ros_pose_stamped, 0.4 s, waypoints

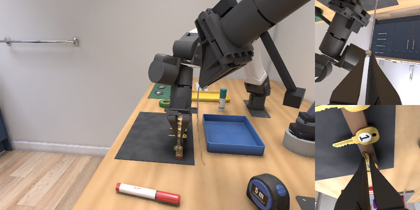R 349 68 28, -2 39 -92, -100 -5 0, 7. L 291 192 228, 62 -48 -62, 61 79 -1, 9. Camera 304 579 328, 19 -91 -36, -98 -20 0
right_pose: {position: {x: 0.3486, y: 0.0684, z: 0.0275}, orientation: {x: -0.708, y: 0.677, z: 0.145, w: 0.140}}
right_gripper: {position: 0.0070}
left_pose: {position: {x: 0.2910, y: 0.1915, z: 0.2279}, orientation: {x: 0.287, y: 0.852, z: -0.143, w: 0.413}}
left_gripper: {position: 0.0086}

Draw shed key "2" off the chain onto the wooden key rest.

right_pose: {position: {x: 0.3485, y: 0.0683, z: 0.0275}, orientation: {x: -0.708, y: 0.677, z: 0.145, w: 0.139}}
right_gripper: {position: 0.0000}
left_pose: {position: {x: 0.2946, y: 0.2075, z: 0.2875}, orientation: {x: 0.337, y: 0.823, z: -0.174, w: 0.424}}
left_gripper: {position: 0.0055}
